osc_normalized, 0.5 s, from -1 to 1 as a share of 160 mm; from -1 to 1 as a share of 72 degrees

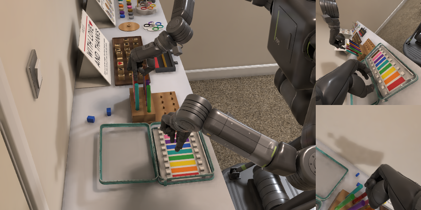R 571 -29 181, 26 2 -97, 96 5 26, 0, tips 21 44 80, 17 50 125, 6 44 75, -10 40 67, -22 39 60. L 465 264 133, 17 1 -98, -4 100 0, 20, tips 15 -29 125, 24 -64 125, 6 -64 125, -10 -41 66, -21 -39 60. Base. Camera 573 1014 851, -6 -79 -61, -100 8 -1

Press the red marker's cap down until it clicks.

[-0.001, -0.127, -0.113, 0.000, 0.000, 0.000, 1.00, 0.000, 0.000, 0.000, 0.002, -0.009, -0.001, 0.000, 0.000, 0.000, 0.000, 0.000, 0.000, 0.000, 0.000, 0.000, -0.005, -0.001, 0.003, 0.000, 0.000, 0.000, 0.60, 0.000, 0.000, 0.000, 0.000, 0.000, 0.000, 0.000, 0.000, 0.000, 0.000, 0.000, 0.000, 0.000, 0.000, 0.000, 0.000, 0.000, 0.000]
